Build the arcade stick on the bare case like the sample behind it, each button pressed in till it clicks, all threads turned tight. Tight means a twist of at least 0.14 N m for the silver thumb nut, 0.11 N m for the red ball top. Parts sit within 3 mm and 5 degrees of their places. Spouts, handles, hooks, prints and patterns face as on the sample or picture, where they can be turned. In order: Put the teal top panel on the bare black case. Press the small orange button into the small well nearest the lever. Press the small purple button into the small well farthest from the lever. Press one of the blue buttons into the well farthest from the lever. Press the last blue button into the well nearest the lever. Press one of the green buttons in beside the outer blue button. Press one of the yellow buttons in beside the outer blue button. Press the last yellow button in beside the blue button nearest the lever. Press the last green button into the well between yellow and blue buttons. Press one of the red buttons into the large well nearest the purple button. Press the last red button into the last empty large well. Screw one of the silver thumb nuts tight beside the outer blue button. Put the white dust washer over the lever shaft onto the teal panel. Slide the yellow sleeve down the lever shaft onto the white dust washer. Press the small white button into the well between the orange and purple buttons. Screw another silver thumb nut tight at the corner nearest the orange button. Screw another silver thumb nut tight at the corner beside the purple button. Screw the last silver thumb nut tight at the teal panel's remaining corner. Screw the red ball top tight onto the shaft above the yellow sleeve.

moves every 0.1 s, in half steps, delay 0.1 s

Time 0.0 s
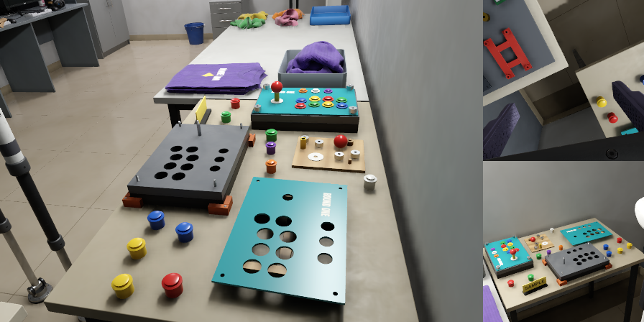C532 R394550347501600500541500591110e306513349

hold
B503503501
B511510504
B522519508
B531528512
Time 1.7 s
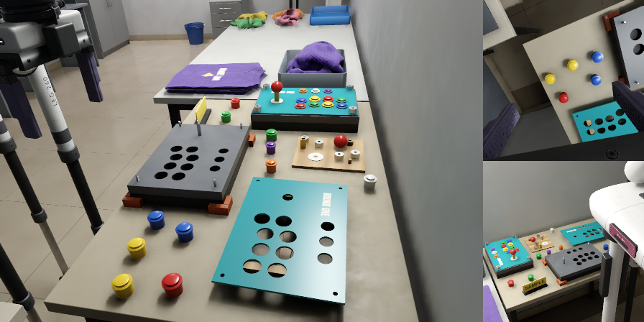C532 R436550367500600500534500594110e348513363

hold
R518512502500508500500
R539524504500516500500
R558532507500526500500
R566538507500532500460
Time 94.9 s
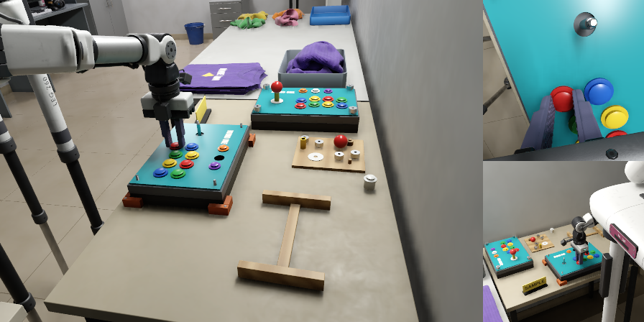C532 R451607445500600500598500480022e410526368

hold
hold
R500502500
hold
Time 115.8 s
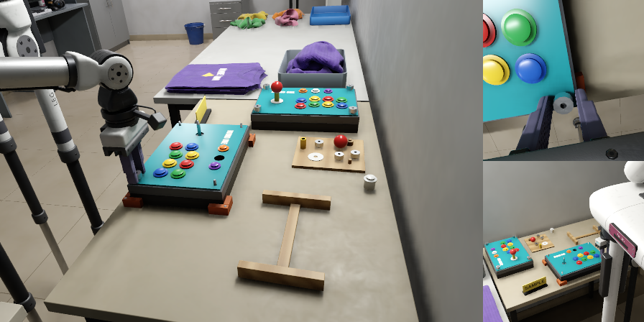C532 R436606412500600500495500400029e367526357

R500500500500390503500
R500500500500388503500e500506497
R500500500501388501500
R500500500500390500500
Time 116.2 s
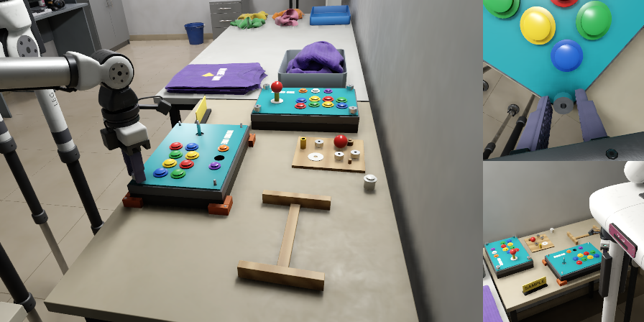C532 R436606412499600500571500429029e367527357

R500500500500390500500
R500500500501388501500
R501500499501388501500
R501500499501390501500e499508499
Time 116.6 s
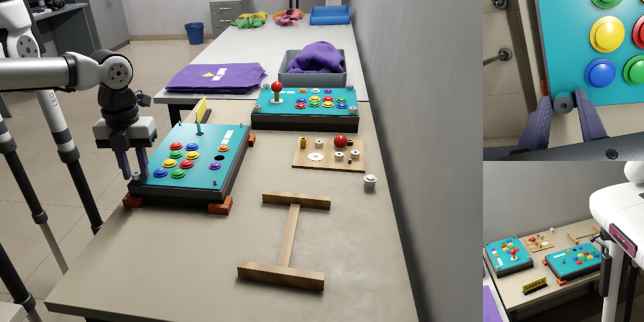C532 R436606412500600500600500505029e367527357

R500500500500390500500
R500500500500388500500
R500500500499388501500
R500500500500390503500
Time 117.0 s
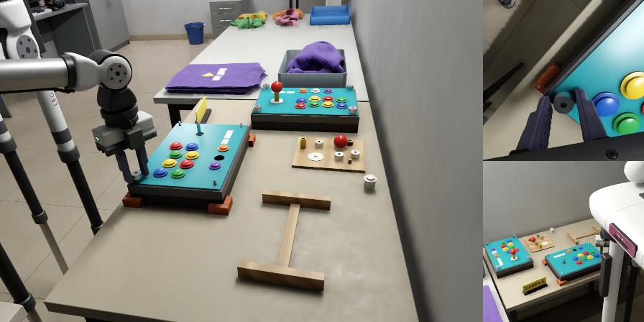C532 R436606412501600500563500577029e366528357

R500500500500390503500e497506497
R500500500501388501500
R500500500501388501500
R500500500500396500500
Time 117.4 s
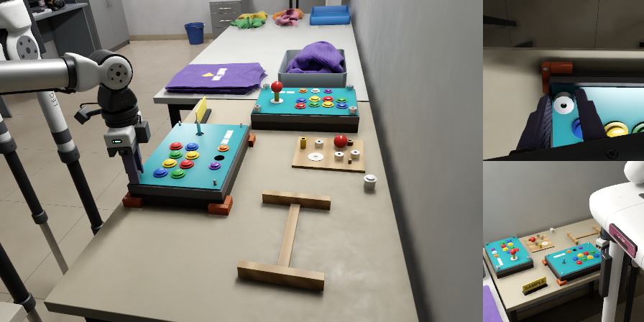C532 R436606412500600500485500599029e366529357

R500500500500436500500
R500500500500478500500
R500500500
R500500500500500500471
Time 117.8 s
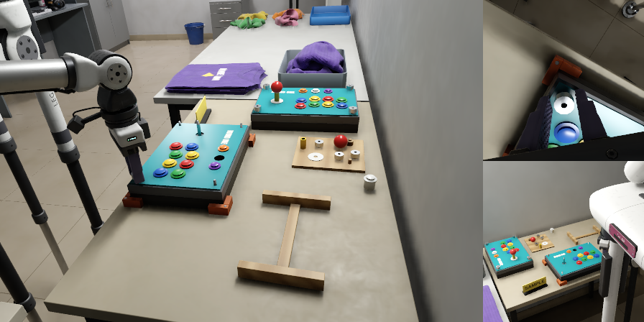C532 R436606412500600500448500586029e366529357

hold
hold
hold
R500500500500508500500
R500500500499546499500
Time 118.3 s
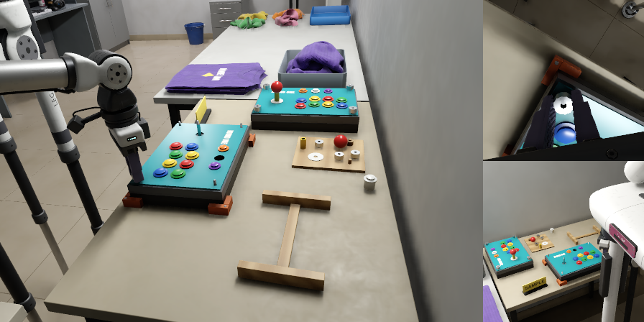C532 R436606412500600500448500586020e366529357

R500500500499588499500
R500500500500608500500
R500500500500610500500e503502500
R500500500499610499500
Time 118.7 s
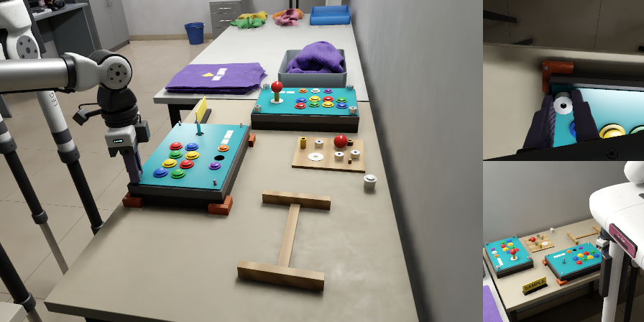C532 R436606412500600500501500600020e366529357

R500500500499612499500
R500500500499612499500
R500500500500610500500
R500500500500610500500
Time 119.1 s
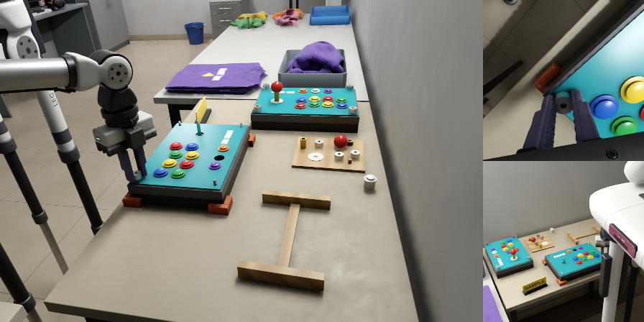C532 R436606412500600500574500567019e367528357

R500500500499612499500e497502497
R500500500499612499500
R500500500499610499500
R500500500500610497500
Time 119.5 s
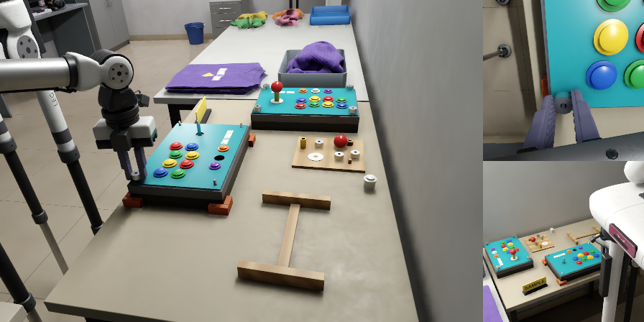C532 R436606412499600500599501490019e367528357

R500500500500612497500
R500500500499612499500
R500500500499612499500
R500500500499610499500
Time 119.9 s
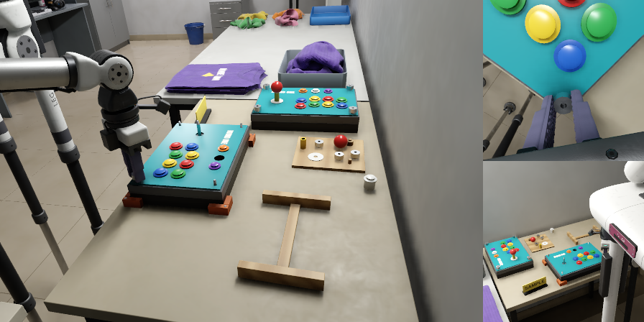C532 R436606412499600500559501420019e367527357

R500500500499610499500e500502500
R500500500499612499500
R500500500499612499500
R500500500499610499500
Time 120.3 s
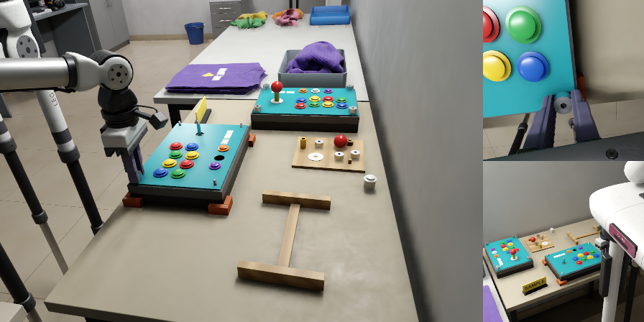C532 R436606412500600501480501402019e367527357

R500500500499610499500
R500502500499612499500
R500502500499612499500
R500502500499610499500
